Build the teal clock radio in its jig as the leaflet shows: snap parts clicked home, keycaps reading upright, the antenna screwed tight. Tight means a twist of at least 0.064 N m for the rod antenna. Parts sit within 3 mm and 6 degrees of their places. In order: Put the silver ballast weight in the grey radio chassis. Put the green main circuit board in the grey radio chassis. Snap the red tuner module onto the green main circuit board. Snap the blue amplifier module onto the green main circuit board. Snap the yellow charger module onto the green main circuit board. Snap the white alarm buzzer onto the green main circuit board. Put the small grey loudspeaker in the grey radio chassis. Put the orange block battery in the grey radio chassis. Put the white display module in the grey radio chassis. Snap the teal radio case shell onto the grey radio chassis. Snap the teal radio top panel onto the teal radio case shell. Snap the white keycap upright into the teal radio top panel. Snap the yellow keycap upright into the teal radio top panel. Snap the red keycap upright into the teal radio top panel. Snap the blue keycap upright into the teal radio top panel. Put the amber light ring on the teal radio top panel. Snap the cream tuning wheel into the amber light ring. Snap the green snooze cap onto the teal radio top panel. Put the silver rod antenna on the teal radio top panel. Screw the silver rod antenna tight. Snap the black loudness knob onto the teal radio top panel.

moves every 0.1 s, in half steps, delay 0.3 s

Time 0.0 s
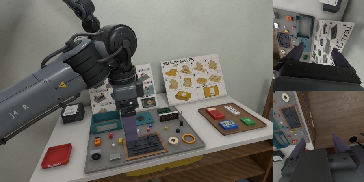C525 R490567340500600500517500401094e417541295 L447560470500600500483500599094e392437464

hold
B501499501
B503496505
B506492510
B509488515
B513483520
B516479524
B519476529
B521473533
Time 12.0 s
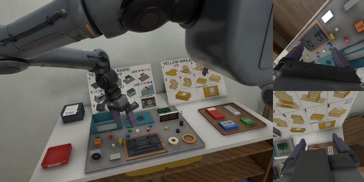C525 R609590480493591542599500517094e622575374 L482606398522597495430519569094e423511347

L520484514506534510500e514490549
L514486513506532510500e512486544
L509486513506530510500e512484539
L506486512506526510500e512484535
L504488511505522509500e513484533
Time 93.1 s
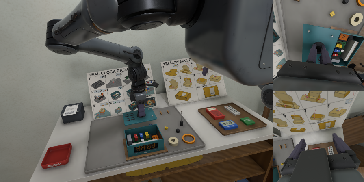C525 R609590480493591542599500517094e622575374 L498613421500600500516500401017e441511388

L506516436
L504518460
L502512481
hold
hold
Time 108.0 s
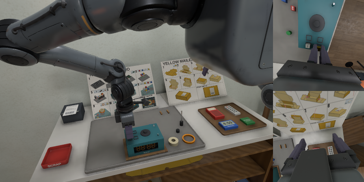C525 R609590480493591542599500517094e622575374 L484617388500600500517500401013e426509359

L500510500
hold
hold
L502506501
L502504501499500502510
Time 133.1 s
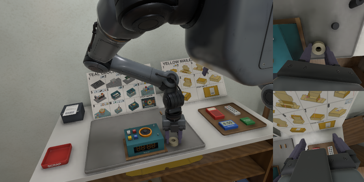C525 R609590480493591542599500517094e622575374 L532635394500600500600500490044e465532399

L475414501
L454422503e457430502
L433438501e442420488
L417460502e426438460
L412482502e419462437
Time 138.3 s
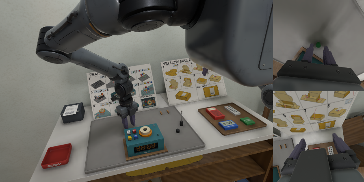C525 R609590480493591542599500517094e622576374 L481630422500600500578500563035e438515381

L498512499
L496524498500502500500
L496524498
L497516501
L500508500
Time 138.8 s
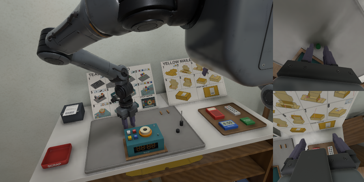C525 R609590480493591542599500517094e622576374 L481632422500600500577500563035e438517381

hold
hold
L500500500500500500466
hold
hold
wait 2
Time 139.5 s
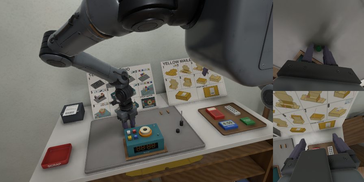C525 R609590480493591542599500517094e622576374 L480635422500600500578500563035e439519382

hold
L500494500
L504470497500496500500
L506442492500492500500e484468492
L514422480500482500500e478462485
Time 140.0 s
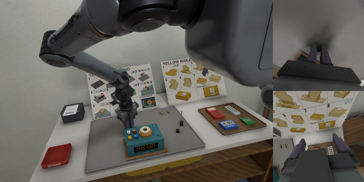C525 R609590480493591542599500517094e622576374 L480635422500600500578500563017e439519382

L524418467498472499500e478468481
L531432457498466499500e482476482
L532450456500462500500
L535464455500462500500
L535474455498462499500
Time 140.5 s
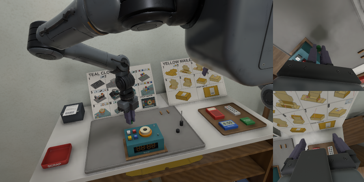C525 R609590480493591542599500517094e622575374 L485618416500600500566499575017e435511378

L535482455498462499500
L532488456500462500500
L532494456500464500500
L531500459498466499500
L526508468498472499500
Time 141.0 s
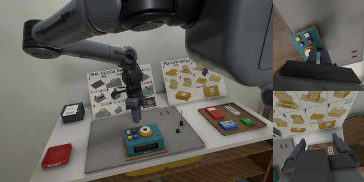C525 R609590480493591542599500517094e622576374 L494609404500600501535499594017e433510376

L517514477499482502500
L508510488499490502500
hold
hold
hold
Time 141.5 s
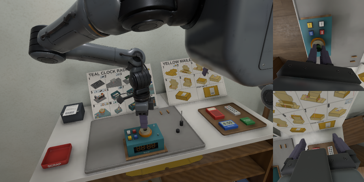C525 R609590480493591542599500517094e622576374 L501611395500600500511500599017e435514377

L499506502501502498500
L497510501
L498510499
L500510500
L500512500
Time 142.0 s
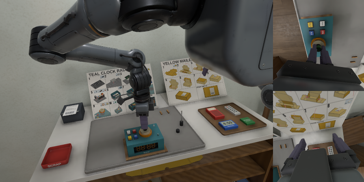C525 R609590480493591542599500517094e622576374 L500612395500600500511500599017e435515377

L500512500
L500512500e503500504
L500510500
L500510500
hold
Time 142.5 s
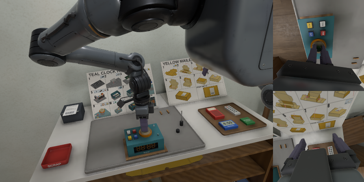C525 R609590480493591542599500517094e622576374 L500615395501600500511500599017e435516376

hold
L498506499
L500504500500498500510
L500504500500498500507
L500504500500500500500
hold
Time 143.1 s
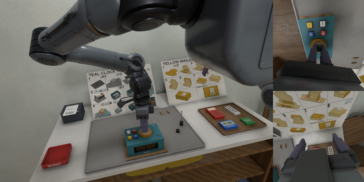C525 R609590480493591542599500517094e622575374 L500615395501600500511500599017e435516377

L500496500500500500507
L504472502500498500500
L512448508500494500500
L541448526500482500500e529472556
L569464542500468500500e562466594
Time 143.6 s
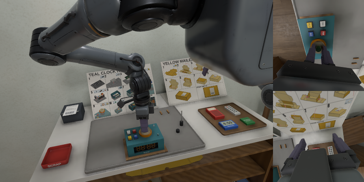C525 R609590480493591542599500517094e622575374 L501614395500600500510500599024e435516377

L580482550500464500500e577468599
L580494550500464500500e587478588
L581504548498462499500e588488575
L583508549498462499500e584504560
L580512550500462500500e581516548
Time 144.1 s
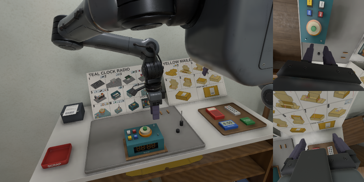C525 R609590480493591542599500517094e622575374 L515604405500600501487499599034e446508393

L580516550500462500500e581524539
L579520549500464500500e580526532
L574522544501466498500e575524525
L559520535503474499500
L540518523502482501500
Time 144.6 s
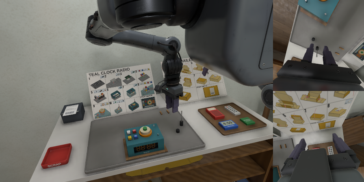C525 R609590480493591542599500517094e622575374 L538608419500600500452500588034e469510410

L521512512500490500500
hold
hold
hold
L500526500
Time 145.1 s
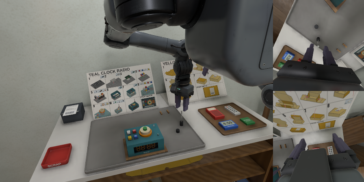C525 R609590480493591542599500517094e622575374 L549612425500600500437500577034e483515414

L501554498
L500562496
L500554500
L499548502
L498546499
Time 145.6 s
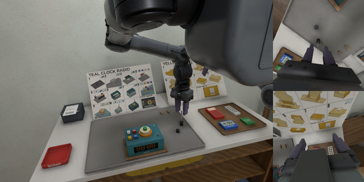C525 R609590480493591542599500517094e622575374 L549620425500600500437500578034e484518413

L500540500
L500532500
L500524500e507508499
L500518500e504502500
L499508502
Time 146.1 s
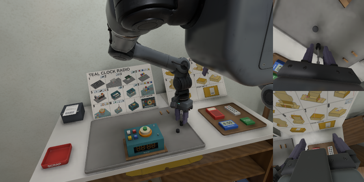C525 R609590480493591542599500517094e622575374 L549632425500600500437500578034e487526411

hold
hold
L500500500500500500466
hold
hold
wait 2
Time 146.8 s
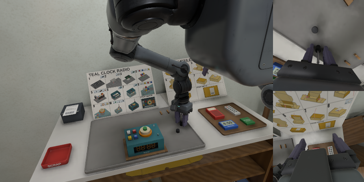C525 R609590480493591542599500517094e622575374 L549635425500600500437500578034e488527410

hold
hold
hold
L498486499500498500500
L493460497500494500500
L480442491500486500500
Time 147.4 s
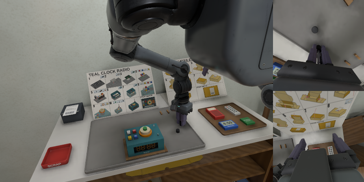C525 R609590480493591542599500517094e622575374 L549635425500600500437500578017e488527410

L466440484500474500500
L457450479500466500500
L455462478500464500500
L456470477498464499500e450484485
L454478476497464501500
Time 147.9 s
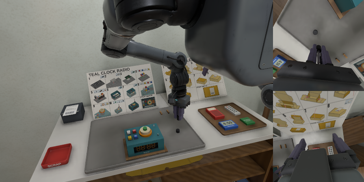C525 R609590480493591542599500517094e622575374 L544623423500600501426500567017e480523410

L453482478499464502500
L456484477500464500500
L455486478500464500500
L455490478500466500500
L456492477500466500500
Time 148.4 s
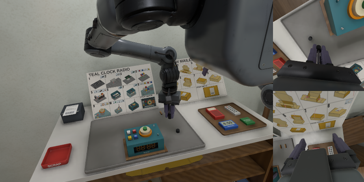C525 R609590480493591542599500517094e622576374 L531616416500600501408500538017e466519405

L454494476500464500500
L455496478500464500500
L457498479500466500500
L464502483500472500500e468492474
L474506485500480500500
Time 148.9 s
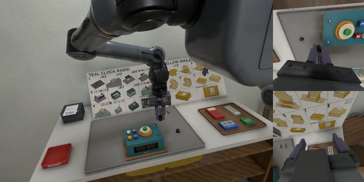C525 R609590480493591542599500517094e622576374 L519613410500600501400500505017e453519397

L484506492500486500500
hold
L498500499
hold
hold
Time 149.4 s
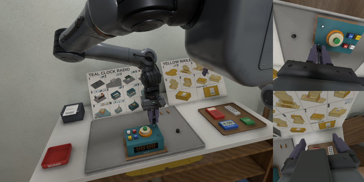C525 R609590480493591542599500517094e622576374 L511614406500600501401500484017e445518390

L502504501
L502510501498500499500
L502512501
L500510500
L498506499
hold
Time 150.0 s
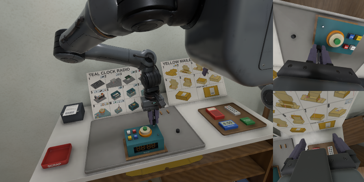C525 R609590480493591542599500517094e622576374 L512615406500600500401500484017e446518390

hold
L503500499
L504500500
L504500502
L501500503
L500502504
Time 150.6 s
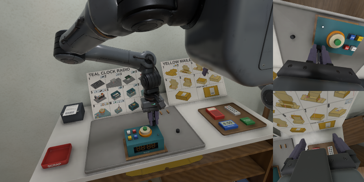C525 R609590480493591542599500517094e622576374 L511616406500600500401500484017e446519389

L499502502
L500502500
L500504500
L500506500
hold
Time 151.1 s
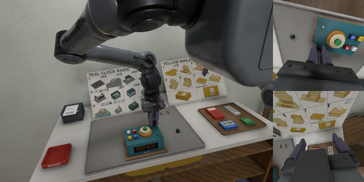C525 R609590480493591542599500517094e622576374 L511617406500600500401500484017e446519390

hold
L500504500500544500500
L500504500500590500500
L502504501500606500500e505482513
L502504501500606500500
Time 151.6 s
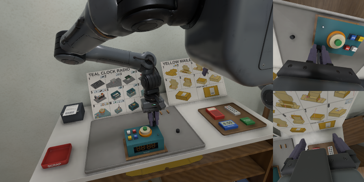C525 R609590480493591542599500517094e622576374 L511617406500600500401500488017e446520389

L502504501500606500500
L502502501500608500500e506486512
L502502501500608500500
L502502501500608500500e507480514
L502502501500608500500
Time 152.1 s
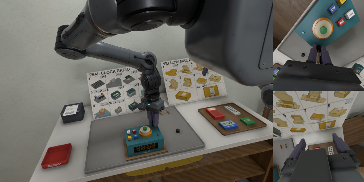C525 R609590480493591542599500517094e622575374 L511617406500600500435500576017e447516392

L502502501500608500500
L502502501501606498500e507478512
L502502501500606500500
L502502501500606500500
L502502501501606498500
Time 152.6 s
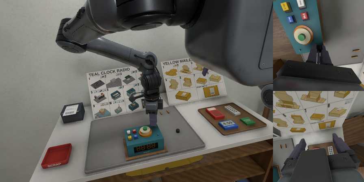C525 R609590480493591542599500517094e622575374 L511617406500600500530500595017e448511395

L502502501501606498500e512482512
L502502501500606500500e505488509
L500502500500606500500e500500500
L500502500501606498500
L500502500500606500500e499506497
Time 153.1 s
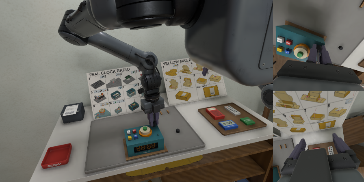C525 R609590480493591542599500517094e622575374 L511617406500600500597500525017e451505399

L500502500500608500500
L500502500500606500500e498502499
L500502500500606500500
L500502500500606500500
L500502500500606500500e499506497
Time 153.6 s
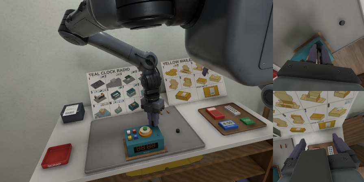C525 R609590480493591542599500517094e622575374 L512617406500600500573500431017e451505399

L500502500500606500500
L500502500500606500500e501506498
L500502500500606500500e499506497
L500502500500598500510
L500502500500560500500
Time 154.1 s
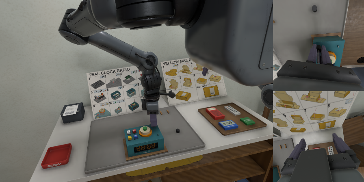C525 R609590480493591542599500517094e622575374 L512617406500600500480500402017e451505400

L500502500500522500500
hold
hold
hold
L500500500500490500500
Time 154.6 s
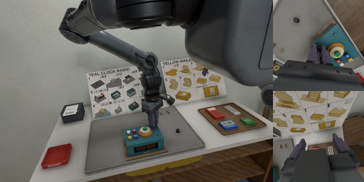C525 R609590480493591542599500517094e622575374 L511617406500600500430500429021e452504400

L500500500500452500500
L500500500500412500500
L500500500500396500500
L500500500500392500500
L500500500500390500500
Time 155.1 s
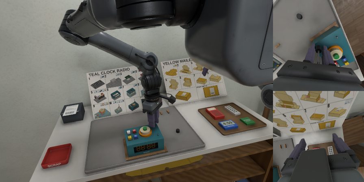C525 R609590480493591542599500517094e622575374 L512618406500600500450500413027e451505399

L500500500500390500500e494514490
L500500500500392500500
L500500500500392500500
L500500500500390500500
L502500501500390500500
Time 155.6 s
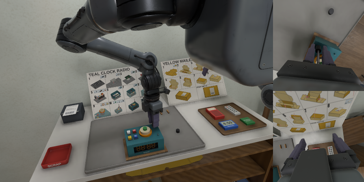C525 R609590480493591542599500517094e622575374 L512618406500600500548500413027e449511395

L500500500500392500500
L500500500500392500500e497512492
L500500500500390500500
L502500501500390500500
L500500500499392502500
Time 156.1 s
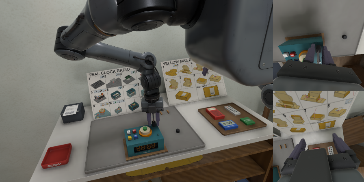C525 R609590480493591542599500517094e622575374 L511618406501600500600499497027e446516391

L500500500499392502500
L500500500500390500500e497510492
L498502499500390500500
L498502499500390500500
L500500500500390500500e501510494
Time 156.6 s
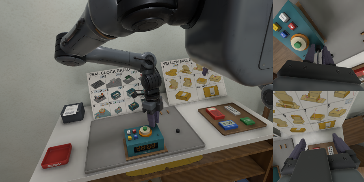C525 R609590480493591542599500517094e622576374 L512617406500600500553500585027e446521389

L500500500500392500500e502494505
L499500502500392500500
L502500501500390500500e502510496
L501500498500398500500e502494505
L500500500500438500500
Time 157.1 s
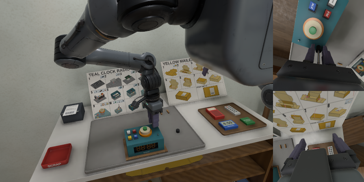C525 R609590480493591542599500517094e622575374 L511618406500600500454500589027e446522387

L499498502500478500500
hold
L500500500500500500473
hold
hold
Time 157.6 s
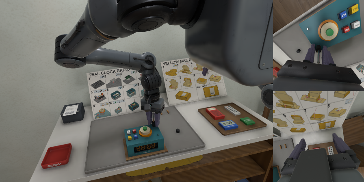C525 R609590480493591542599500517094e622575374 L512618406500600500412500547027e446522388

hold
hold
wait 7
L500500500500546500500e501488507
L500500500500592500500
L500500500500608500500
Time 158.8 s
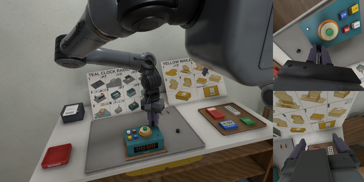C525 R609590480493591542599500517094e622575374 L511618406500600500412500547017e446522388

L500500500500610500500e503482512
L500500500500610500500
L500500500500608500500
L500500500500608500500
L500500500500610500500e507480514
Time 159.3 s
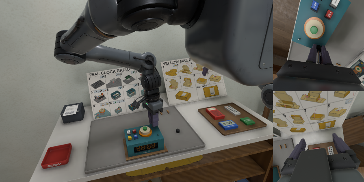C525 R609590480493591542599500517094e622575374 L512618406500600500469500595017e446519390

L500500500500610500500
L500500500500608500500
L500500500500608500500
L500500500500610500500e510476516
L500500500500608500500
